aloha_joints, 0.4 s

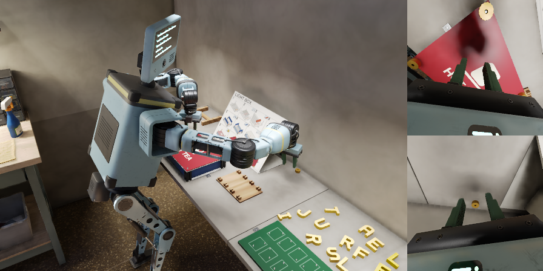R joints 105 57 -84 72 82 -78 -4, 605 -468 948, 20 -2 -98, -32 94 -9, 43. L joints 113 12 -88 121 -88 91 154, 311 -9 988, 0 -1 -100, 71 -71 0, 34. Torso joints 445. Base. Camera -408 -1286 1842, 46 73 -51, 85 -53 1
[1.979, 0.214, -1.542, 2.112, -1.532, 1.580, 2.686, 0.31, 1.830, 0.988, -1.458, 1.249, 1.428, -1.367, -0.068, 0.39, 0.445, 0.000, 0.000, 0.000]

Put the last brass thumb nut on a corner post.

[1.978, 0.214, -1.542, 2.112, -1.532, 1.579, 2.685, 0.31, 1.811, 0.822, -1.429, 0.974, 1.401, -1.319, 0.115, 0.39, 0.445, 0.000, 0.000, 0.000]
